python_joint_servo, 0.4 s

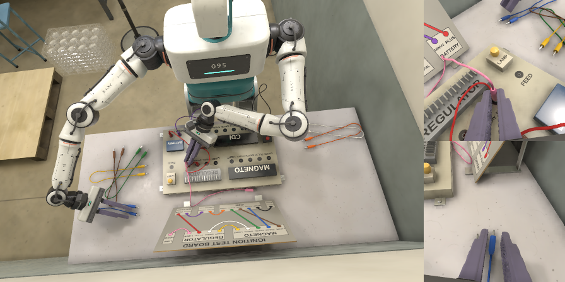R joints 79 53 -113 34 -18 78 69, 551 -427 47, 23 70 -68, 95 -31 0, 22. L joints 80 0 -109 117 -154 74 91, 359 -162 71, 53 -47 -71, -66 -75 0, 10. Torso joints 336. Base. Camera 653 -1 1017, -37 -6 -93, 6 99 -9
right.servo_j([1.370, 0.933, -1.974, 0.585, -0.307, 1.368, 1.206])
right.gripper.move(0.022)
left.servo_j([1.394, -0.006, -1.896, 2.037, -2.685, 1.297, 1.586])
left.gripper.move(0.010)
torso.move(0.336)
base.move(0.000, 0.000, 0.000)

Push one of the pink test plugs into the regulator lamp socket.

right.servo_j([1.369, 0.931, -1.973, 0.581, -0.307, 1.370, 1.206])
left.servo_j([1.387, -0.006, -1.902, 2.031, -2.692, 1.291, 1.586])
left.gripper.move(0.000)
